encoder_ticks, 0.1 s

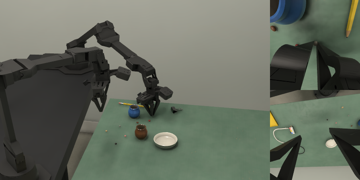R joints 43 -2 98 -4 83 39, 324 -238 229, 6 -3 -100, -7 100 -3, 66. L joints 44 55 49 -1 70 8, 488 57 15, 9 -7 -99, 59 80 0, 7. Camera 605 -1642 1071, -10 87 -48, 99 10 -2
2541,2023,3161,2007,2993,2497,66,2551,2669,2600,2039,2846,2138,7

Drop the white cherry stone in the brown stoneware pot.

2541,2023,3161,2007,2993,2497,66,2573,2647,2599,2034,2821,2140,0
